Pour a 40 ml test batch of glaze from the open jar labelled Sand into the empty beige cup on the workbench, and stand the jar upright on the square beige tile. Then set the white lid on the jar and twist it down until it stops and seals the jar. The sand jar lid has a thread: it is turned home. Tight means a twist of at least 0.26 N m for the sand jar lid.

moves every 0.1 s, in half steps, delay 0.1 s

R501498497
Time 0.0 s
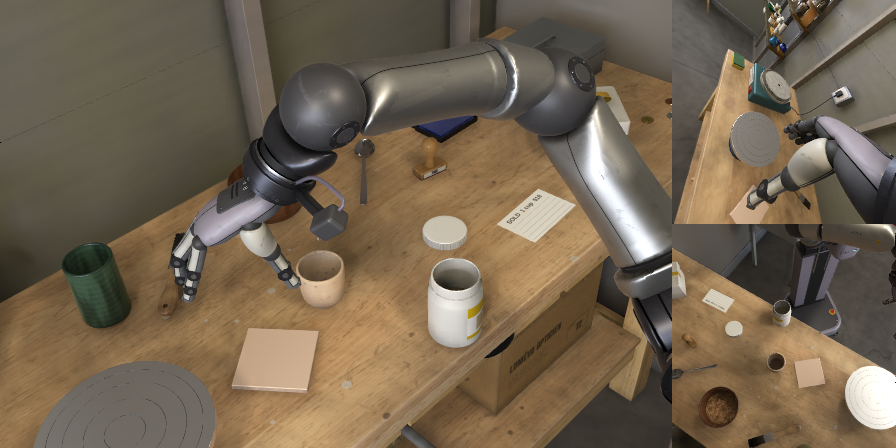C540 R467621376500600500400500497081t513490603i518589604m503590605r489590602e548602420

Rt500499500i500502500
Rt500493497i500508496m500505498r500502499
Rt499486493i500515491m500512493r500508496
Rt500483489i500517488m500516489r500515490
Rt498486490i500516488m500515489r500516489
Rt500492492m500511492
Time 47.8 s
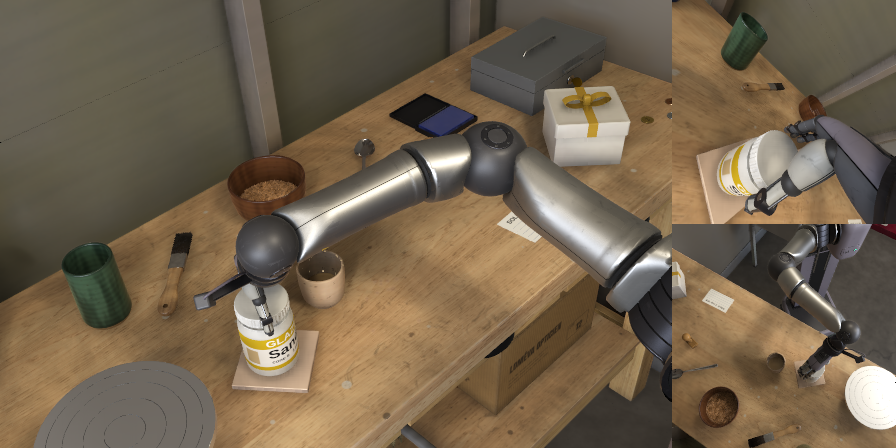C540 R459679427500600500452500588081t513486601i517589604m503593604r489593600e540634438

R504498495500390500500t500502502i500498501m501495502r500496502
R505498497500390500500t500504502
R505498497500392500500t500505502i500495501m500494501r500496502
R505496497498402501500t500505502i500495501m500495500r500496501
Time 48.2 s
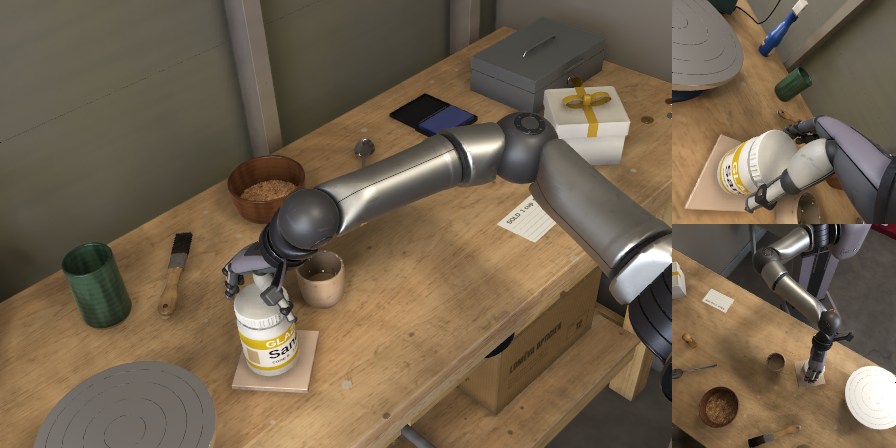C540 R459679427501600500409500540081t513489603i517586605m504588605r489590602e551638447

R503496498499416503500i500495500m500495500r500495500
R502496499501444502500i500496500m500495500
Rt500503501i500496500m500495500r500496500
Rt500504501i500498500m500495500r500495500
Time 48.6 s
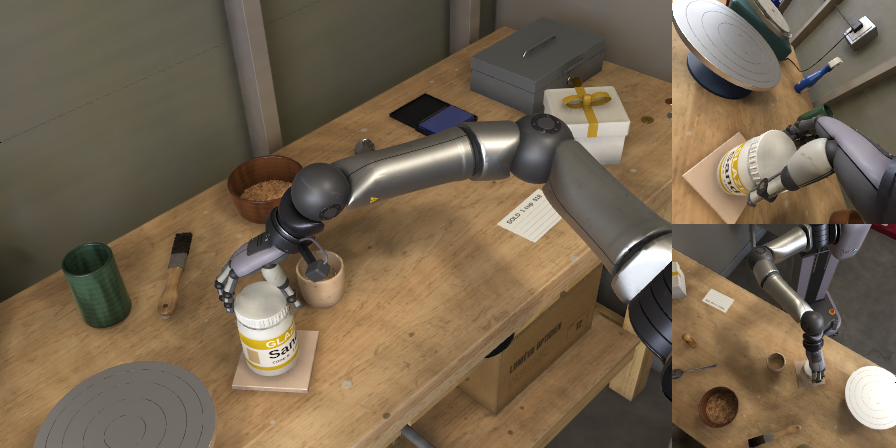C540 R460679427500600500400500504078t513492604i517581605m503583605r489585602e554640449

Rt500506500i500501500m500495500r500495500
R502498499500500500500m500495500r500495500
Rt499500500i500499500m500499500r500494500
Rt500516503i500488501m500494500r500495500
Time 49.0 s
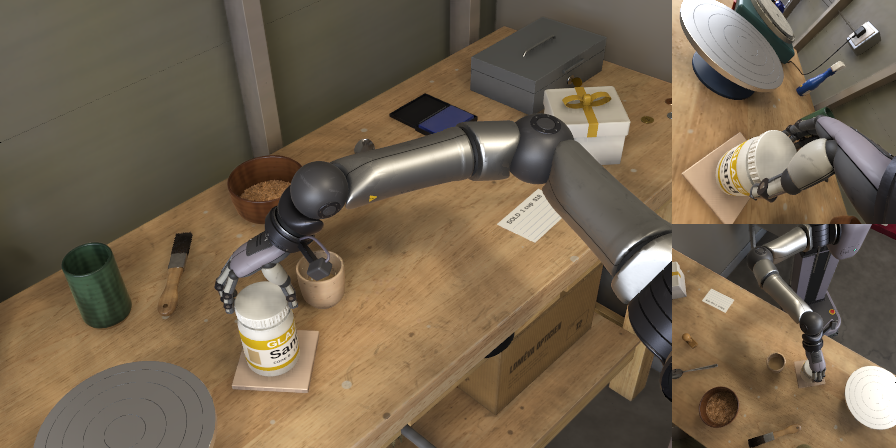C540 R460679427500600500400500502072t513496604i517581605m503579605r490579602e554640449

Rt501537500i500478500m500489499
Rt502551494i500473498m500485499
R501500497i500473498m500484498
Ri499472497r500492500
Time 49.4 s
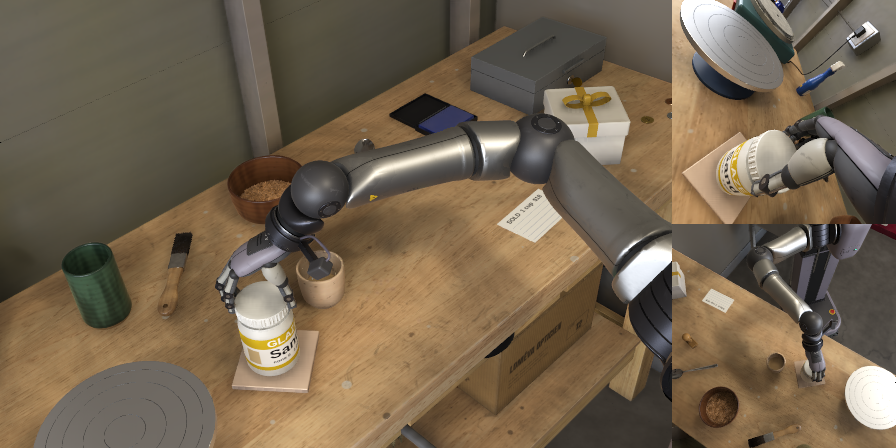C540 R460679427500600500400500502067t513500606i518578606m503579605r489576602e555640449

Rt502546493m500483498
R501502497500508500500
R501506497500520500500
R501508497500540500500
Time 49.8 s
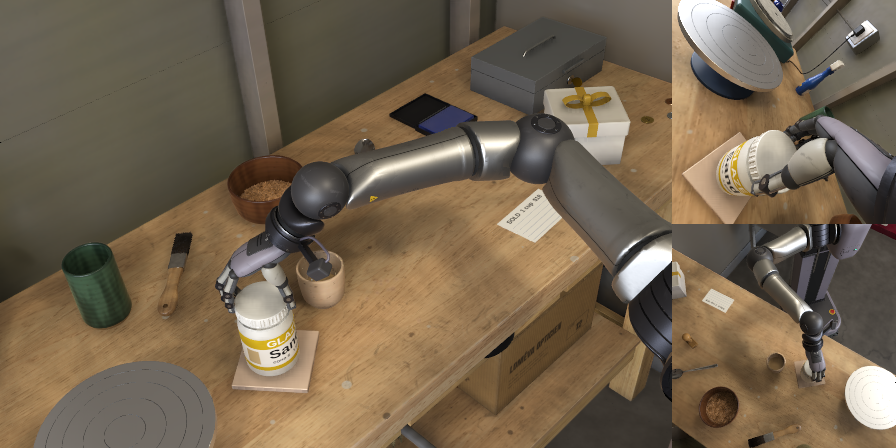C540 R460679427499600500400499504066t513500606i517578605m503579605r489574602e555640449

R499510498499562498500
R497510499499582498500e468488481
R497510499499596498500
R497510499500606500500
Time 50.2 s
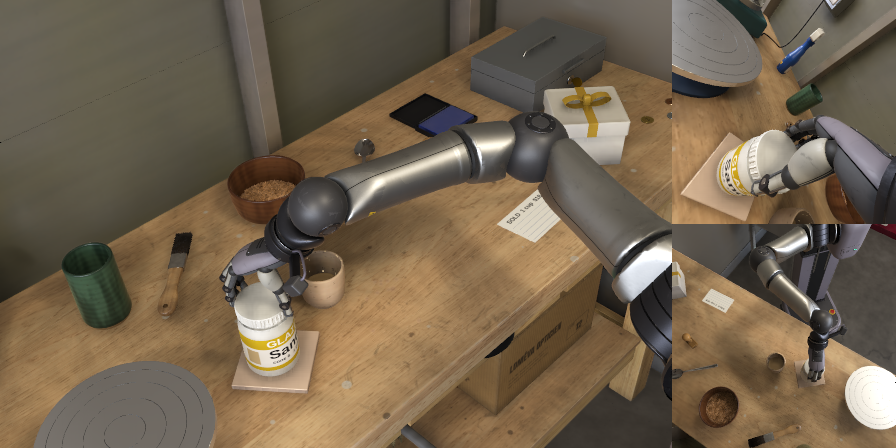C540 R459679427499600500412500547067t513500606i517578605m503579605r489574602e550638446

R498508501501610497500
R498510501501610497500
R497510502501610497500
R499510503500610500500
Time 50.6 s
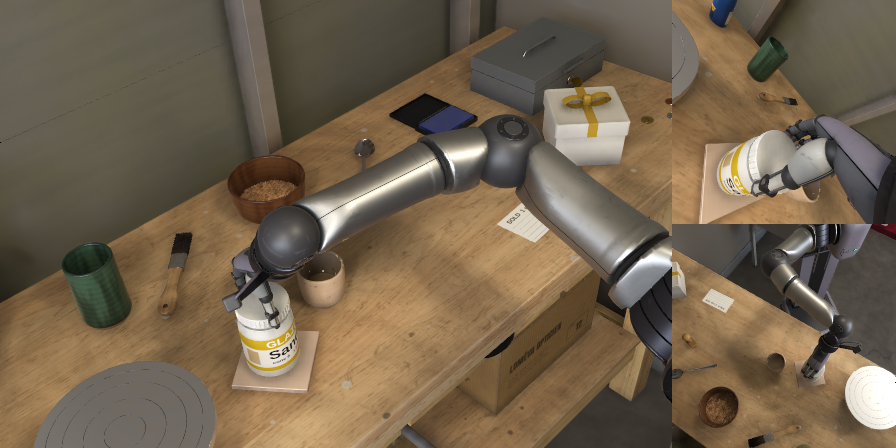C540 R459679427500600500458500591067t513499606i517578605m503579605r489574602e539633437

R499510503500612500500
R501510502499606498500t500547493r501494500
R500510500499594498500e443502427
R500508500499570498500t499524500i500486500m501492499r501497500e458496439
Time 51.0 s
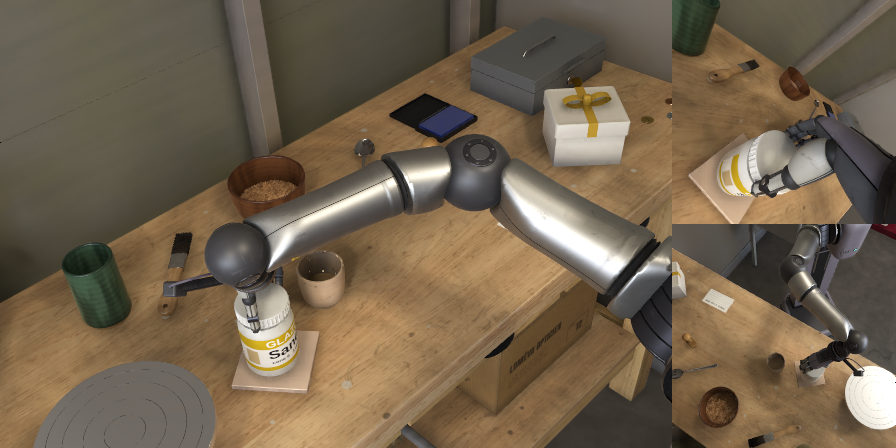C540 R459679428500600500519500598067t513499606i517578605m503579605r489574602e528632425

R500502500500542500500t501500500i500499500m500499500r500499500e476490458
Rt501498500i500501500m500501500r500501500
R499500498t501498500i500503500m500503500r500503500
R501500497500494500500t500498500i500504500m500504500r500504500
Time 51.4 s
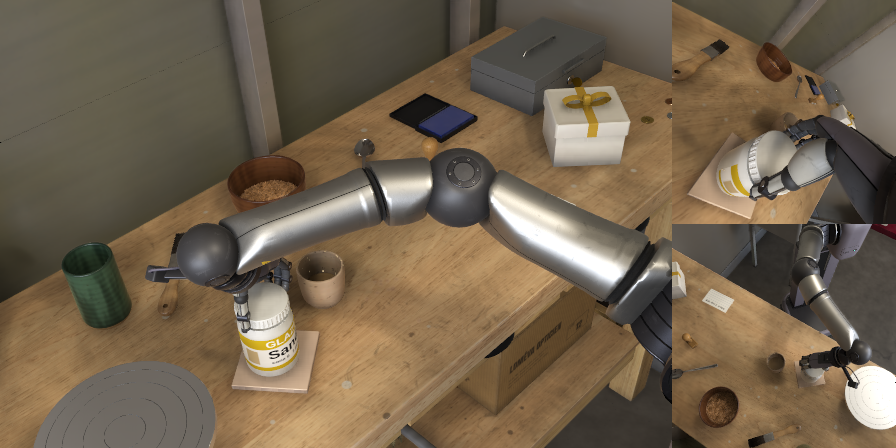C540 R459679428500600500536500593073t513495605i517580605m503581605r489575602e525631420

R501498497500482500500t500495498i500509499m500511500r500512500e511486509
R502496496500462500500t500487494i500511497m500512498r500515498
R502496496500440500500t500489495i501508497r501513498
R504496495500420500500t499495498r501508498
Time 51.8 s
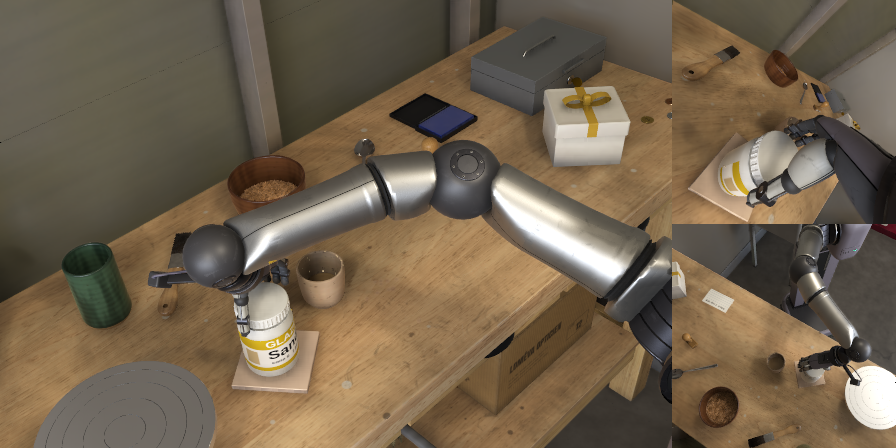C540 R459680428500600500518500598081t513485601i517591603m503592604r489590601e528628423

R502496496500404500500
R504498495500396500500
R504498495500392500500
R504498492500390500500
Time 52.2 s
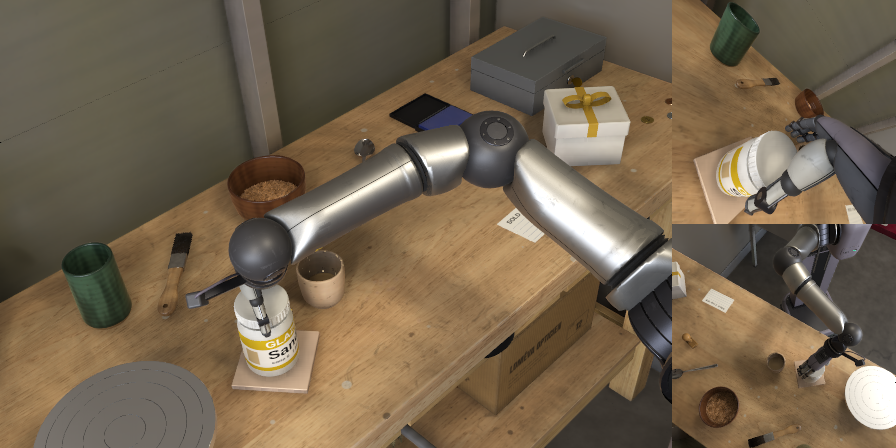C540 R459680427500600500460500592081t512486601i518592602m503594603r490594600e539627435

R504498495500390500500
R504498495500390500500t500505502i500497502m500495502r500495502
R505498497500390500500
R505496497498396501500t500505502i500496502
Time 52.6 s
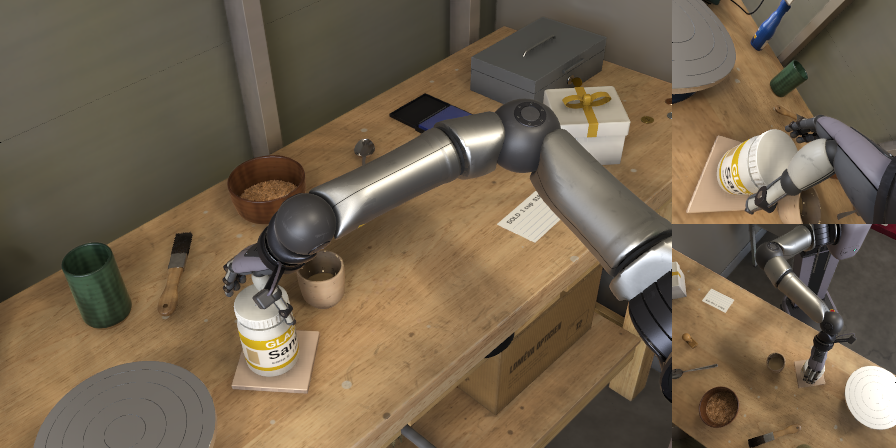C540 R459679427500600500412500547081t512488603i518591603m503590604r490590602e550632445

R503498498500406500500i500495502m500496501r500495501
R502498499501430502500t500502501m500494500r500494500
R502498499501460502500t500502501i500497501m500494500
Ri500495500m500495500r500496500
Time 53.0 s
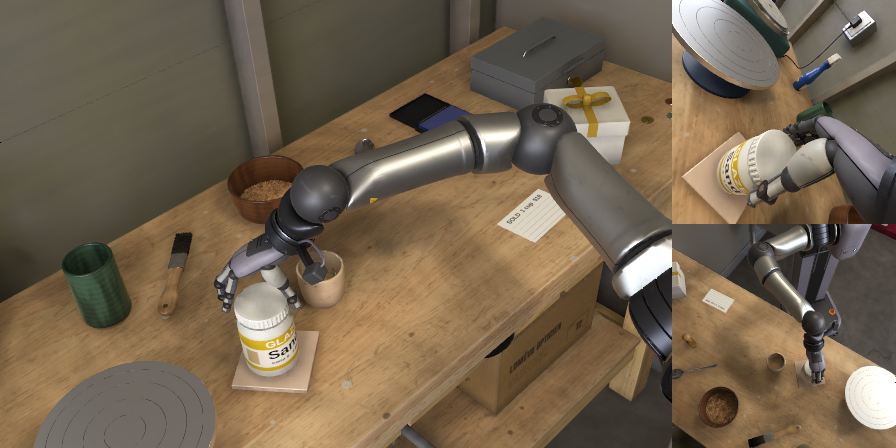C540 R460679427500600500400500506081t512491604i518587605m503585605r490585602e554636448

R502498499500496500500t500502500i500496500m500494500r500495500
Rt500505501i500496500m500494501r500495500
Rt500506500i500495500m500495500r500495500
Rt500506500i500495500m501500500r500495500
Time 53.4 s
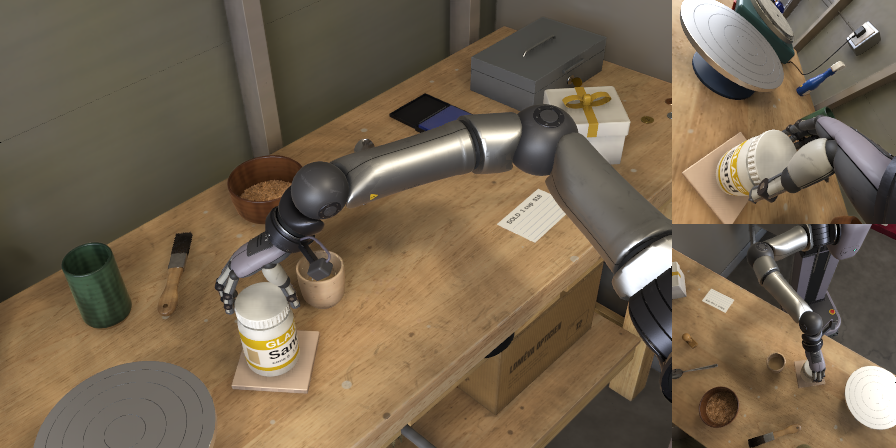C540 R460679427500600500400500502072t513495605i517580605m503579605r490578602e555637448

Rt500499500i500496500m500501500r500495500
Rt500509502i500496501m500497500
Rt501529501i500486501m500491500
Rt503547494i499476499m500486499
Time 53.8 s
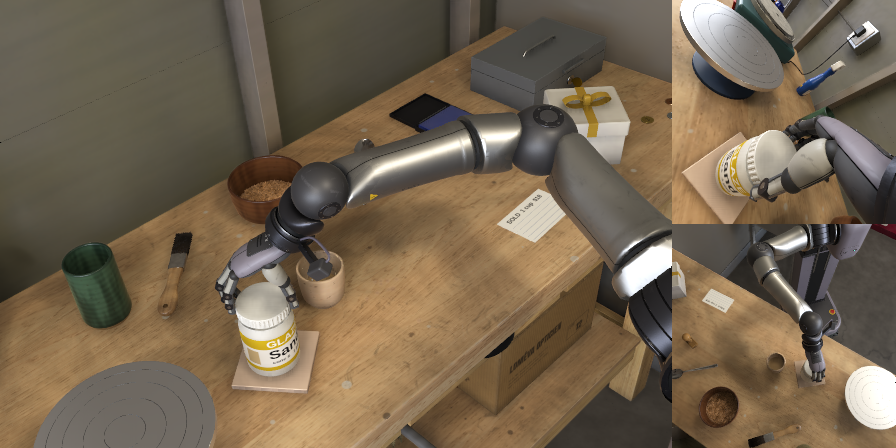C540 R460679427500600500400500502070t513496605i518579606m503579605r490574602e555637448

Rt503550491i499472498m500484498r500492500
Rt502547491
Rm501483498
R502500496
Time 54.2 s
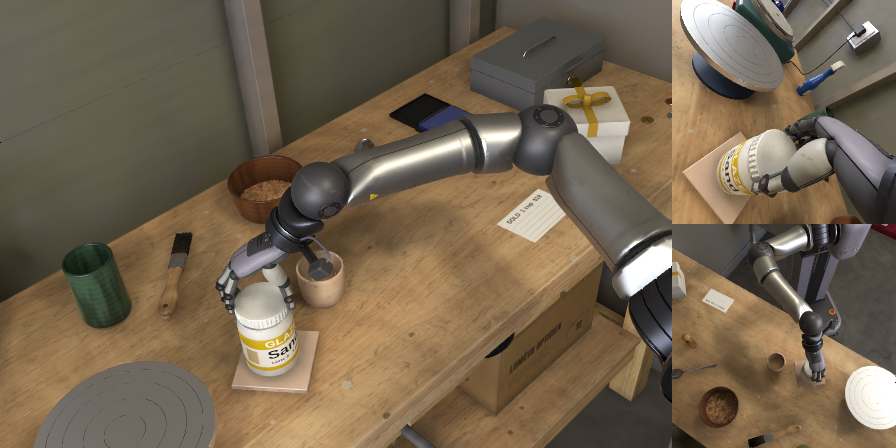C540 R460679427500600500400500502065t514501605i518578606m503579605r489574602e555637448

hold
hold
hold
R501502497500506500500t500546491
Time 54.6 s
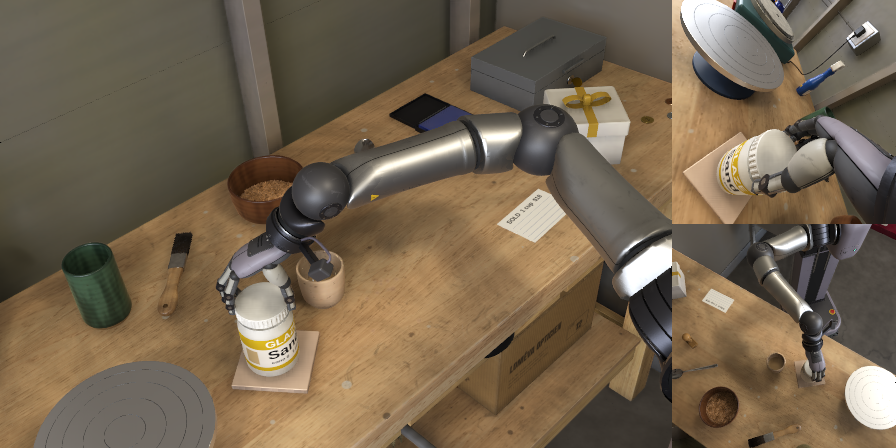C540 R460679427499600500400499502065t514501605i518578606m503579605r489574602e555637449

R501508497500516500500
R501514497499528498500
R502520499501536497500
R500524500501542497500
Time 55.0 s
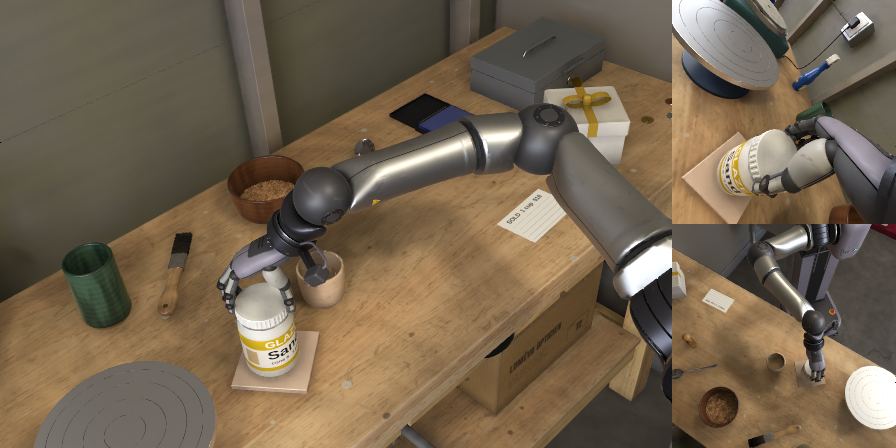C540 R460680426499600500401499512066t513501605i518578606m503579605r489574602e555636448

R500530500501544497500
R500534500499544498500
R500538500499544496500t503547491m501484499r501493500
R498540501499544496500
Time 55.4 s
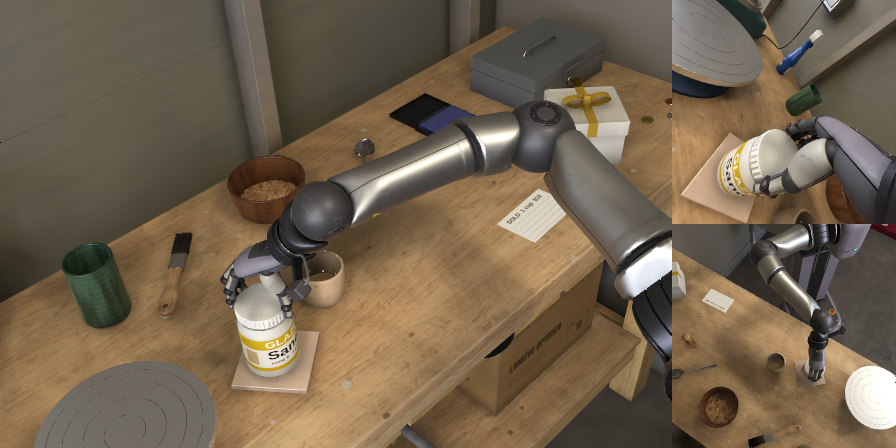C540 R460680426497600500407497537066t512501605i518578606m503579605r489575602e553634447

R498542501498544494500
R499542503498544494500
R499544503498544494500
R499544503498544494500
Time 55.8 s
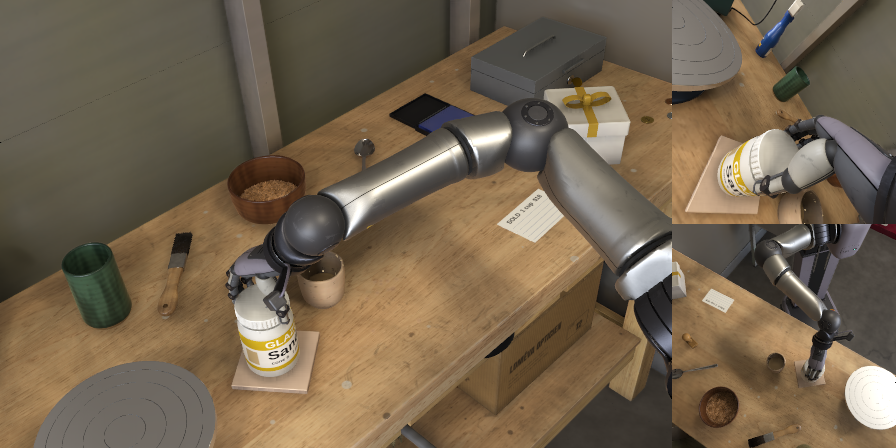C540 R459680426497600501421497561066t512501605i518579606m503579605r489575602e548630443

R499544503498544494500
R499544503498542494500
R499546503498538494500
R499546503497530495500
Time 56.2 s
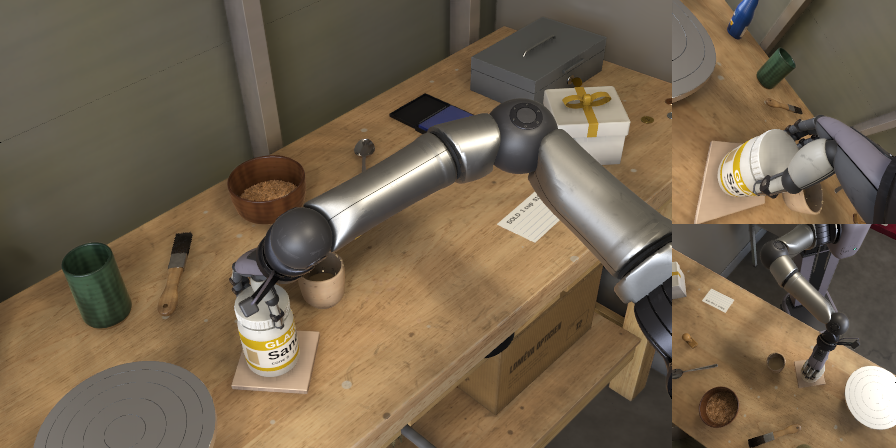C540 R459680427497600501436497577066t512501605i518579606m503580605r489575602e544628440

hold
hold
hold
hold
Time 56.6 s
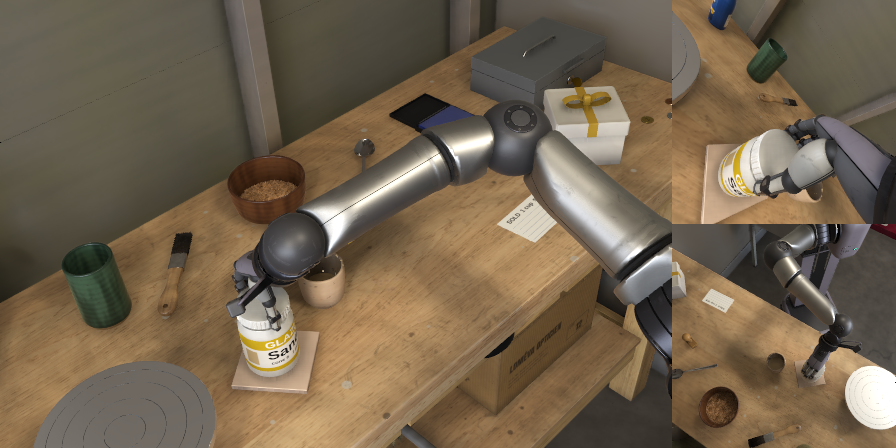C540 R459680427497600501444497583066t512501605i518579606m503580605r489575602e542628438

R499546503498502494500
R499548503498504494500
R499550503497508492500
R499550503497516492500
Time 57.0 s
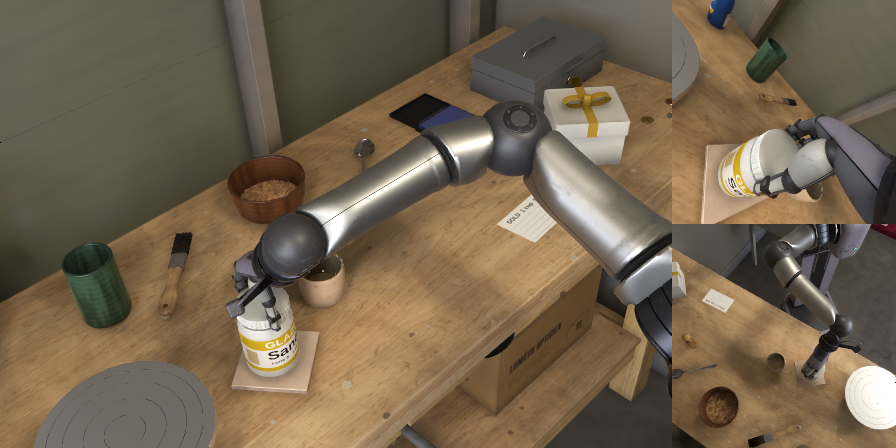C540 R459680427497600501445497584066t512501605i518579606m503580605r489575602e541627437

R499550503495536493500
R499550503497556495500
R499550506497572495500
R500550507495576493500
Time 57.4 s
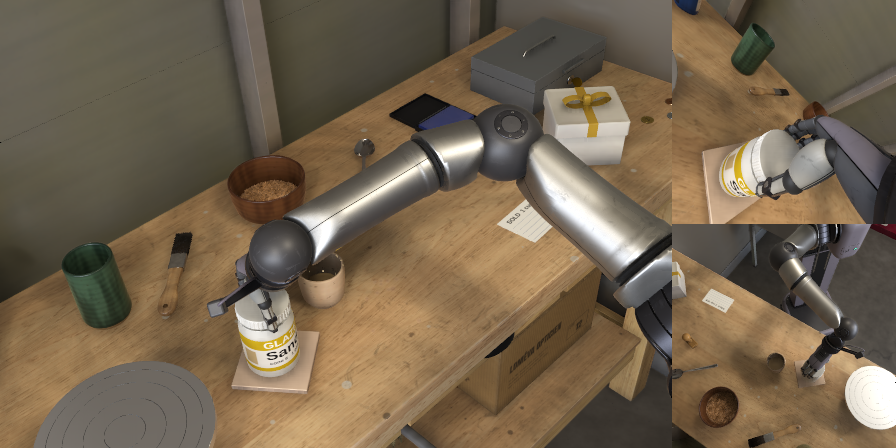C540 R459680426497600501464498593065t508501605i519578606m504580605r489576602e538627434

R499550506495556493500t507547491m500483499r500493500
hold
R501550504497512495500
hold
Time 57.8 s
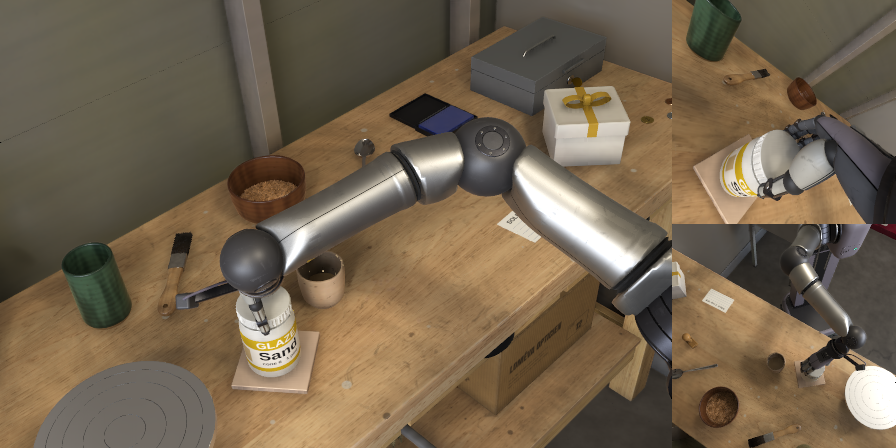C540 R459680427498600502491498600065t506501605i519578606m504580605r489577602e532626427

hold
R501524504495500493500
R501504504t506536496i498479499m499487499r500494500
R499498506495500496500t501512501i499493501m500496501r500498500
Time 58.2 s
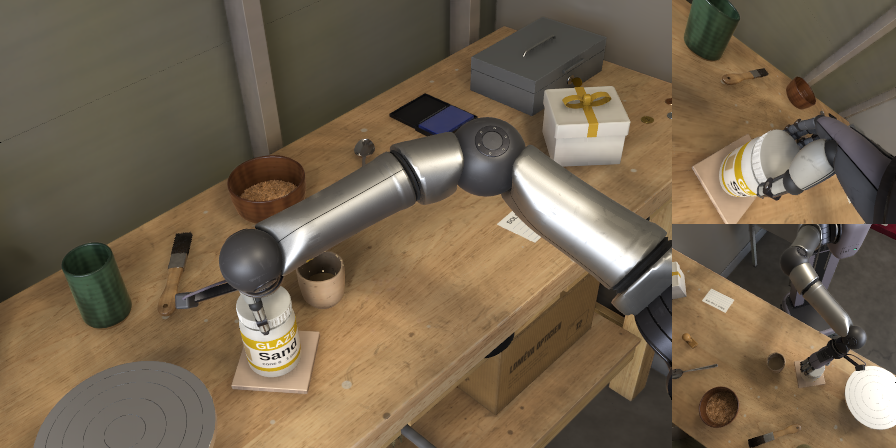C540 R459680427499600502491498600066t508501605i519578606m504580605r489576602e532626427

R499500503t498500500i500501500m500501500r500501500
R500500500t498499500i501502500m501503500r500503500
R502500499t499498500i501503500m501504500r500504500
R502498499500500500500t499498500i500504500m500504500r500505500
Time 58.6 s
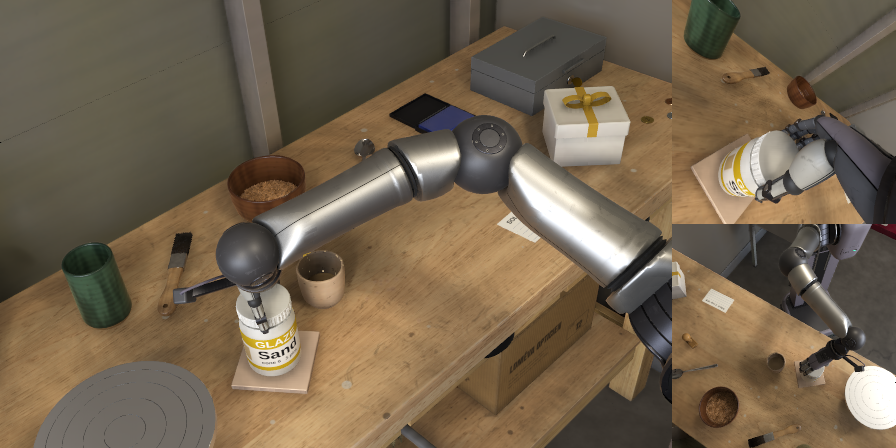C540 R459680428500600500492500600072t507497604i520581606m505583605r489579602e533626428

R502492499t503489497i499512497m500511498r501513498
R503476498t506486495m499509498
R505456497t505491497i499507497r501510498
R514432493t503497499i499503499
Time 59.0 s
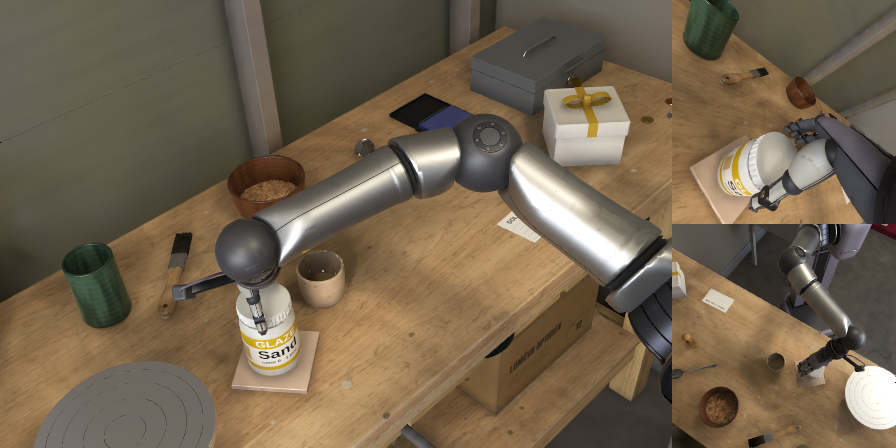C540 R459677428500600500492500600081t511485601i519592603m504593603r490592600e533624428

R524418489i499501499
R536418485t501500500
R542428484
R540444485
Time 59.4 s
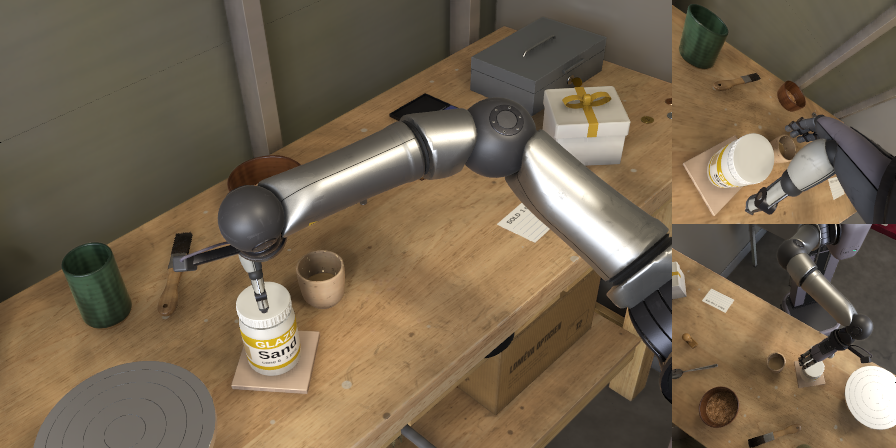C540 R463665426500600500492500600081t512486601i518592602m504593603r490594600e536620428

R534458486e525474505
R522474490e517478500
hold
hold
